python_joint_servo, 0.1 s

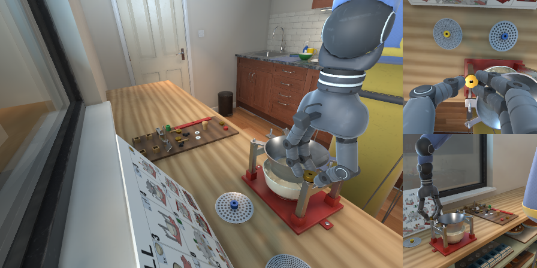R joints 107 1 -128 101 -51 11 -74, 683 117 175, 0 0 -100, -16 -99 0, 15, tips 0 -20 176, 15 20 178, -15 16 177. Torso joints 920. Base. Camera 1030 261 455, -44 -75 -49, -84 54 -6
arm.servo_j([1.876, 0.026, -2.229, 1.757, -0.889, 0.189, -1.290])
arm.gripper.move(0.015)
arm.move_thumb(0.000, -0.020, 0.176)
arm.move_index(0.015, 0.020, 0.178)
arm.move_middle(-0.015, 0.016, 0.177)
torso.move(0.920)
base.move(0.000, 0.000, 0.000)

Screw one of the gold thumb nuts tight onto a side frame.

arm.servo_j([1.830, 0.059, -2.166, 1.745, -0.962, 0.162, -0.864])
arm.gripper.move(0.001)
arm.move_thumb(0.000, -0.009, 0.172)
arm.move_index(0.015, 0.011, 0.175)
arm.move_middle(-0.015, 0.011, 0.175)
torso.move(0.921)
